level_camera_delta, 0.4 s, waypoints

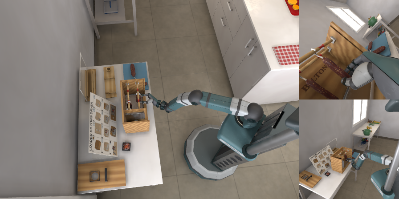R -58 1553 671, -96 -9 -28, -28 1 96, 14, tips 16 30 124, 21 60 125, 4 60 125. Base. Camera 2426, 1 92 40, 100 -1 0

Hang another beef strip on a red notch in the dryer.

R500500500500500500486t501512497i499494498m501497499 B500500500
